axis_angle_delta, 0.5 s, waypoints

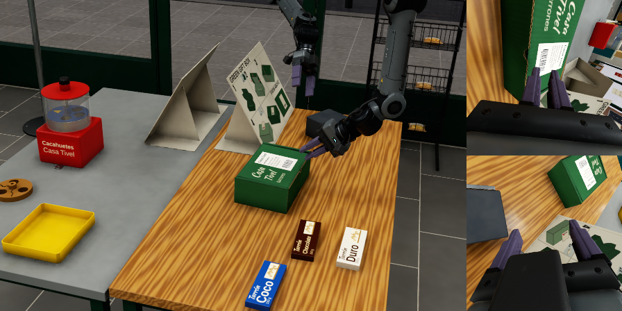R 153 129 189, 26 66 -71, 71 36 60, 80. L 264 485 134, 62 -45 -64, 52 -37 76, 16. Base. Camera 866 1945 948, -22 -85 -47, -97 24 2

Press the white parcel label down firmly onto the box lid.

right position: 0.0 0.0 0.0
left position: 2.7 -2.0 -1.0; rotation: 0.61 0.80 0.00 4.7; gripper: 0.0
base: 0.0 0.0 0.0
